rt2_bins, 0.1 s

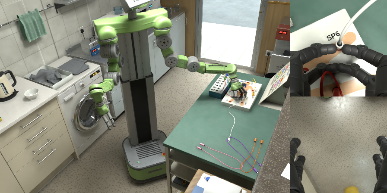R 397 -341 1014, -2 3 -100, 87 48 0, 126, tips 18 -74 147, 18 74 147, -18 74 147, -18 -74 147. L 348 715 855, 52 11 -85, 22 -98 0, 6, tips 18 11 131, 18 -11 130, -18 -7 131, -18 6 130. Base. Camera 1749 -349 2111, -80 18 -57, 28 96 -9

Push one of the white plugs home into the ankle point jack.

0 128 128 128 128 128 128 0 128 128 128 128 128 128 128 128 128 128 128 128 128 128 127 127 130 128 255 128 128 128 128 128 128 128 128 128 128 128 128 128 128 128
